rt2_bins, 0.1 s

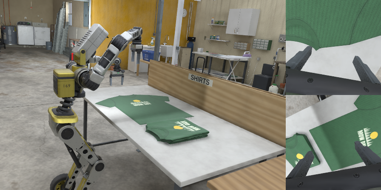R 412 -110 1213, 0 0 -100, 14 99 0, 99. L 473 330 934, 0 0 -100, -100 -2 0, 100. Base. Camera -441 -1682 1465, 49 83 -27, 87 -49 8

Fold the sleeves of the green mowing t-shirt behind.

0 132 119 123 128 128 118 36 128 128 126 128 128 128 35 128 128 128
